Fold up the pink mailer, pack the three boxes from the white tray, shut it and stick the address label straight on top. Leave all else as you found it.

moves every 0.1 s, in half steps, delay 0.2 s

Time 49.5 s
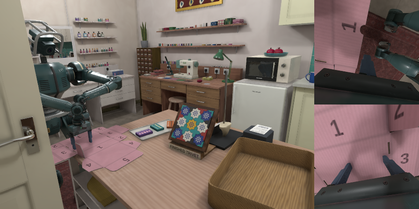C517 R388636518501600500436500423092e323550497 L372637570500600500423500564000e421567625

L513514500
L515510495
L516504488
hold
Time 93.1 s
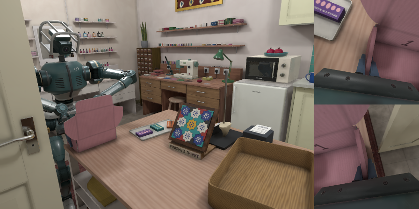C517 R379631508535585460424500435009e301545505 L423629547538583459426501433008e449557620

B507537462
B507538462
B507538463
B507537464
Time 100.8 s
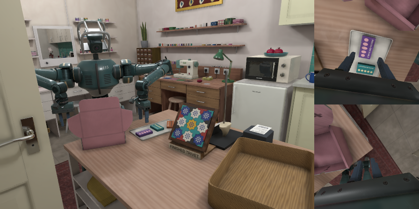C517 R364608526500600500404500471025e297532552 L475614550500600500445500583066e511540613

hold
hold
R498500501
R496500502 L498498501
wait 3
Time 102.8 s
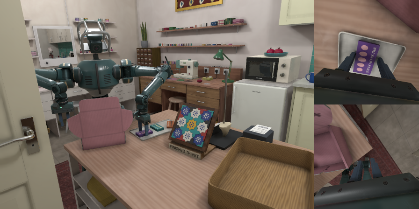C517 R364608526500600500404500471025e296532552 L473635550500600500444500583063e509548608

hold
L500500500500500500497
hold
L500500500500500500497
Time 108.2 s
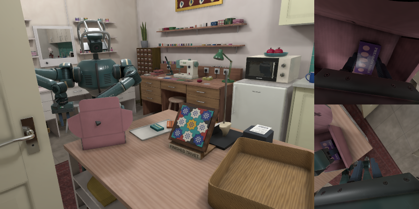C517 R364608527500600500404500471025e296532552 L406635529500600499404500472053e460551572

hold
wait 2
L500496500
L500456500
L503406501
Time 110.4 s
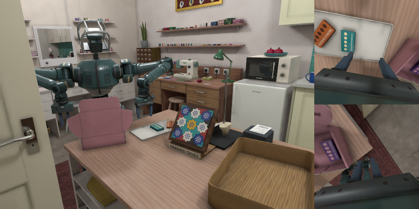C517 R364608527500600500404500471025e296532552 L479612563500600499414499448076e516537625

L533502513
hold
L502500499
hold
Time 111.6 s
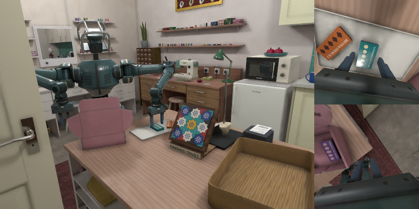C517 R364608527500600500404500471025e296532552 L495633569500600500418500443066e518546632

hold
hold
L500498500500500500497
L500500500
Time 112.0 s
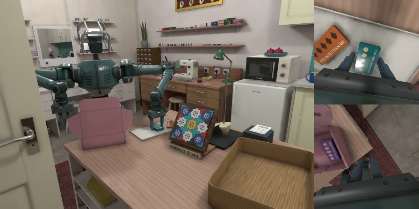C517 R364608527500600500404500471025e296532552 L494636569500600499418499443066e518547631

L500500500500500500497
hold
L500500500500500500497
hold
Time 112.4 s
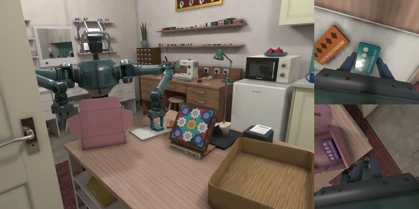C517 R364608527500600500404500471025e296532552 L494636569500600499418500443061e518547631

L500500500500500500497
hold
L500500500500500500497
hold
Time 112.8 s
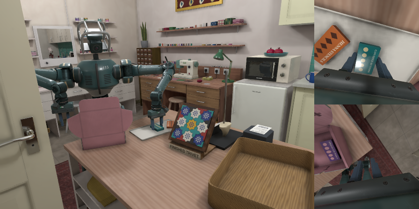C517 R364608527500600500404500471025e296532552 L494636569500600499418500443055e518547631

L500500500500500500497
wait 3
L500448500
L497398499500502500500
L483384492500506500500
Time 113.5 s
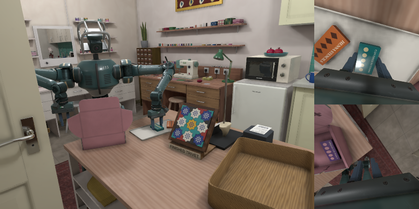C517 R364608527500600500404500471025e296532552 L494636569500600499418499443053e518547631

L463396482502512499500
L431432466502516499500
L405470454500516500500
L395494450500516500500e465476402
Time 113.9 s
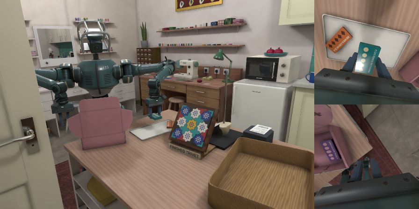C517 R364608527500600500404500471025e296532552 L490613567500600499415500447053e518541634

L391504447500516500500
L392508449501516502500
L392510449501516502500
L393508446498516501500e433496410
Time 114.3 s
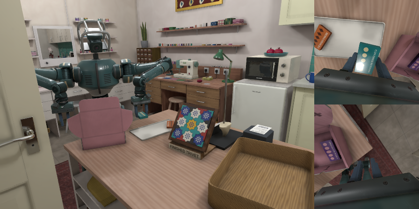C517 R364608527500600500404500471025e296532552 L465610554501600500409501459053e508537609

L391508447498516501500e427498415
L392506449500510500500e421502422
L397508451500506500500e419508430
L420506462e435510451
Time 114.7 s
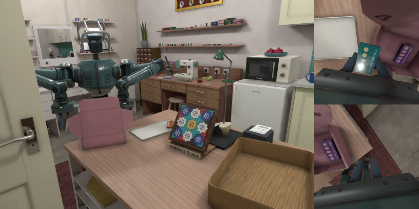C517 R364608527500600500404500471025e296532552 L441611543500600500405500470053e492537589

L449504475e458508471
L476500487499500503500e481502489
hold
hold
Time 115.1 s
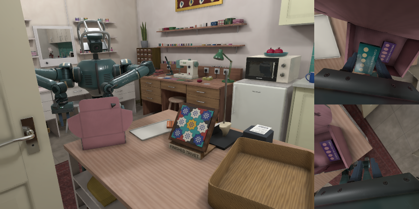C517 R364608527500600500404500471025e296532552 L426613535501600500404501472053e481538581

hold
hold
hold
hold
L503500501
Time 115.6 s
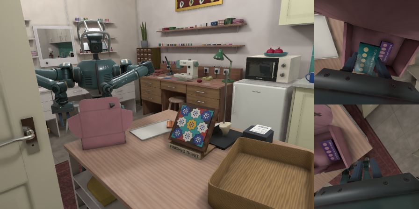C517 R364608527500600500404500471025e296532552 L426613535500600500404500472053e481538582

hold
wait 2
L499526498
L501552497
L502564499
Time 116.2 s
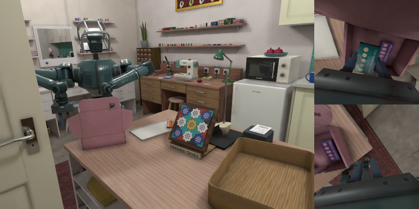C517 R364608527500600500404500471025e296532552 L426613535500600500404500472053e481539581

L500564500
L498562501
L500558500
L500542500e490516493
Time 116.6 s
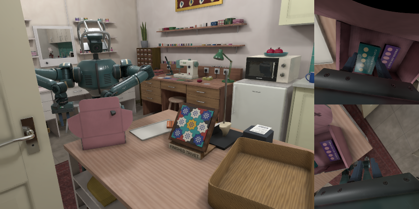C517 R364608527500600500404500471025e296532552 L427625535500600500404500472053e480545580

L500524500e491506495
Le496502497
L500502500
hold
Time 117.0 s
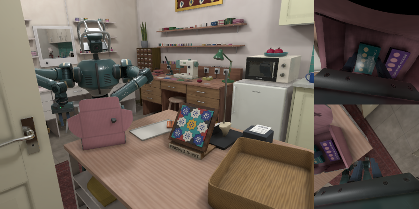C517 R364608527500600500404500471025e296532552 L426635535500600500404500472053e478550579

hold
L500502500
L500504500
L500504500
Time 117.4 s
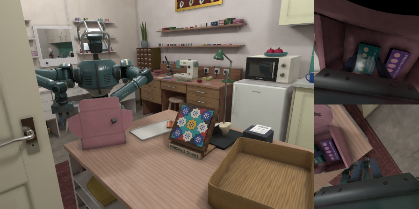C517 R364608527500600500404500471025e296532552 L426635535500600500404500472053e478550579

hold
hold
hold
L500502500500502500512
hold
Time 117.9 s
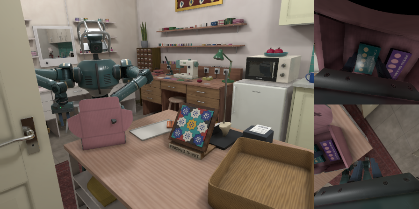C517 R364608527500600500404500471025e296532552 L426636535500600500404500472053e478550579

L500500500500500500500
hold
hold
hold
L500492500
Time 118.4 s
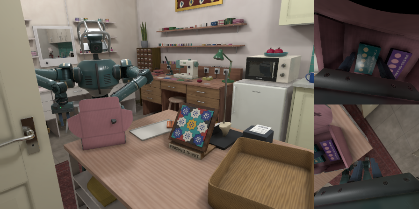C517 R364608527500600500404500471025e296532552 L426636535500600500404500472065e478551579

L500448500
L503400501
L511382506
L526390512500502500503e530438526
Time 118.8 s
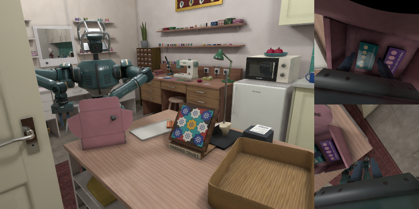C517 R364608526500600500404500471025e296532552 L426628535500600499404500472065e479548580

L557424528500506500500e553454543
L589462544502510499500e575478562
L607492554502512499500e580496573
L610506555500514500500e578500583
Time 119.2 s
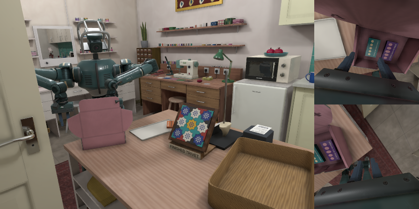C517 R364608527500600500404500471025e296532552 L436608539500600499403499475068e488536586

L608510556500514500500
L610510555502512499500
L610512557502512499500
L610510555499512498500
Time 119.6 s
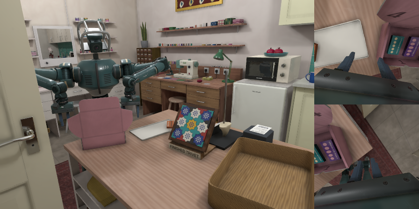C517 R364608527500600500404500471025e296532552 L460608552499600499401499486068e505536605

L610508555499512498500e537516598
L610508555502512499500e528512597
L609510553502512499500
L610510555501512497500
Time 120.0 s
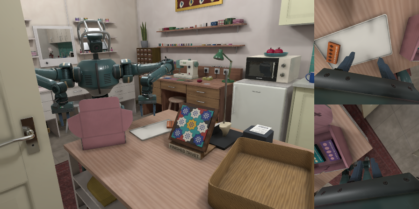C517 R364608527500600500404500471025e296532552 L487611566499600499400499496068e518541633

L610508555501514497500
L604508553500512500500
L581508541500510500500
L552506526501506497500
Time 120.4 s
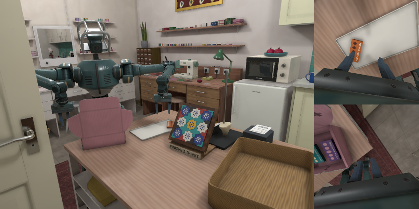C517 R364608527500600500404500471025e296532552 L508613576499600499400499505068e520545647

L525502510
L508500503
hold
hold
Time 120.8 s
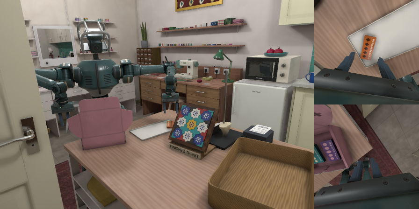C517 R364608527500600500404500471025e296532552 L518614582500600500400500508068e520548656

L499500498500502500500
hold
L497518499500500500497
L493552499500498500500
L493576499500498500497e500500482
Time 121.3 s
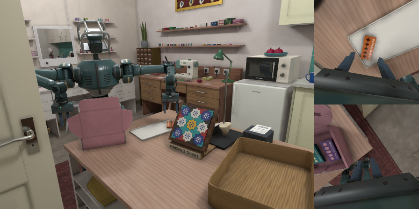C517 R364608527500600500404500471025e296532552 L518614582500600500400500509068e520548656

L493582499e502500477
L496570500498498501497e501504478
L500550500e501504484
L500528500
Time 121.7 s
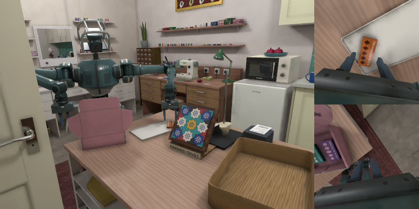C517 R364608527500600500404500471025e296532552 L516630581500600500400500508059e520549651

hold
L500502500
hold
L499500498500500500497
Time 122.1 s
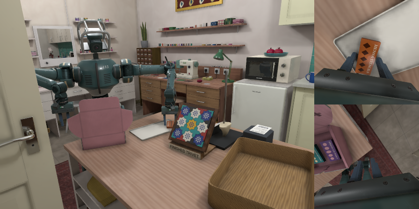C517 R364608527500600500404500471025e296532552 L516636581500600499400500507059e520549649

hold
L500498500
hold
hold
L500500500500500500497
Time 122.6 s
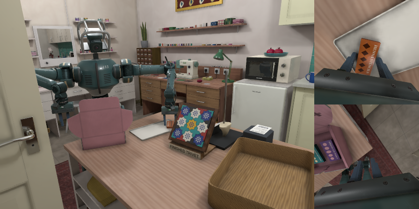C517 R364608527500600500404500471025e296532552 L516636581500600500400500507059e520549649

hold
L500500500500500500497
hold
L500500500500500500497
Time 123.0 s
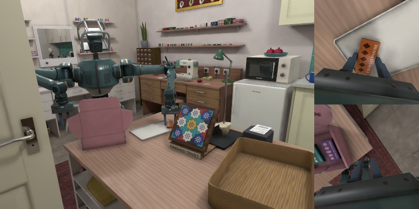C517 R364608527500600500404500471025e296532552 L516635581500600499400500507053e520549649

hold
L500500500500500500497
hold
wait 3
L500444500
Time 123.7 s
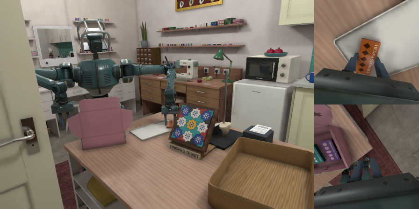C517 R364608527500600500404500471025e296532552 L516635581500600499400500507047e520549649

L496388497
L474376488500496500500
L448396474502490499500
L417438455502486499500
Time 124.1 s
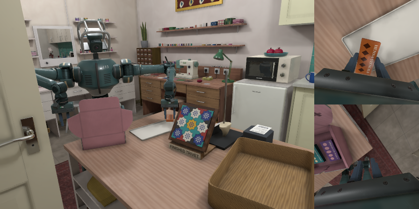C517 R364608527500600500404500471025e296532552 L515620581500600499400500507046e520548653

L392476444500486500500e497470418
L382498441501486502500e491466405
L383506438501484502500e481470394
L381508439501484502500
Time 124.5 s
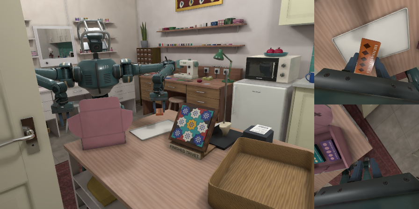C517 R364608527500600500404500471025e297532552 L492609569500600499400500495046e519541637

L381506439499484503500
L382506441498484501500
L383508440500484500500e440488391
L383508438501484502500e428488394
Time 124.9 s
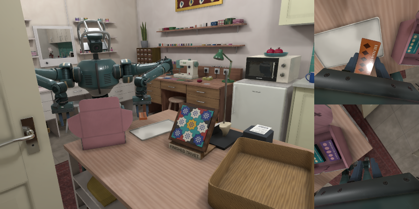C517 R364608527500600500404500471025e296532552 L470610557500600500401500484046e513538619

L383506438499486503500
L383506438498490501500
L387506443
L413504455e428504445
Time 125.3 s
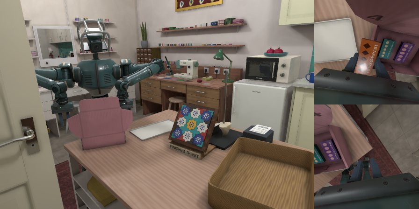C517 R364608527500600500404500471025e296532552 L444612543500600500404500474046e498537595

L444502471
L475500485
hold
hold
